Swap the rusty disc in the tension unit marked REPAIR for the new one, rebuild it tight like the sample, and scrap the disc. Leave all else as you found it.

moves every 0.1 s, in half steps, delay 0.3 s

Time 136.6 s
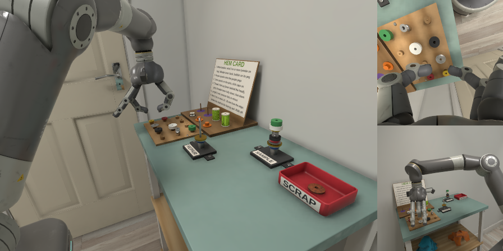C522 R462557421501600499400501497032t500471658i530623658m500527660r470625657e454485324

hold
hold
hold
R500500500t500504500m500495500
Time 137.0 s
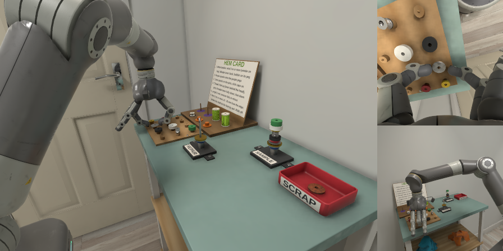C522 R461566422500600500400500496032t500471658i530623658m500527660r470625657e457487324

Rt500508500m500492500
Rt500503499i500500499m500496498r500498501
Rt500501500i500501498m500497500r500501500
Rt500500499i500502498m500497499r500501500
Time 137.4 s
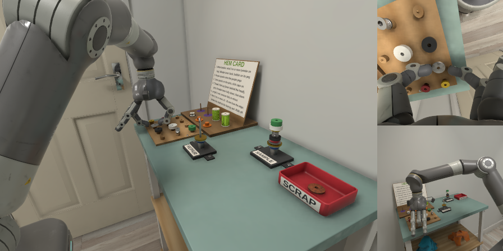C522 R461566422500600500400500496028t500473658i530623658m500524660r470625657e457487323

Rt500503498i500501499m500492497r500497503
Rt500507496i500498502m500487494r500493506
Rt500508495i500494505m500486493r500490509
Rt500510495i500493505m500485493r500492506
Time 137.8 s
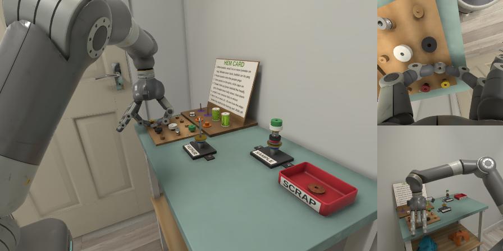C522 R461566422500600500400500496022t500475658i530620661m500520660r470626656e457487323

R500496500i500493505r500494504
R500490500i500495504r500494504
R500482500i500494504r500493504
R500474500i500496503r500494504
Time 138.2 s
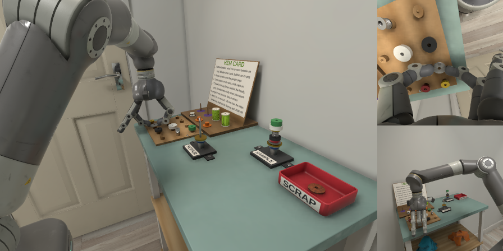C522 R461566422500600500400500496022t500475658i530613667m500520660r470612667e457487323

R502462498i500499501r500494503
R504450496
R512430488
R523414477r500495502
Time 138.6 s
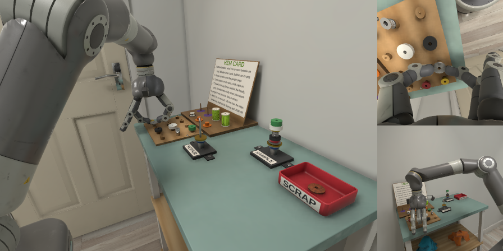C522 R461561422500600500400500496022t500475658i530605672m500520660r470605672e455485323

R538416456
R554434442r500495502
R565458429e492484452
R573480423
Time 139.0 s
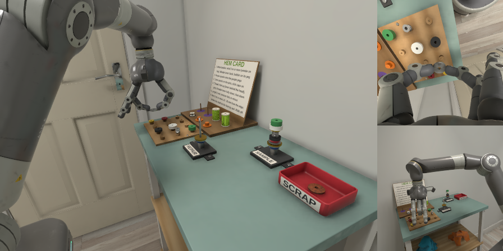C522 R465545418500600501400500496022t500475658i530608670m500520660r470599674e450481318

R575494421
R573498421
R573500421
R575502421
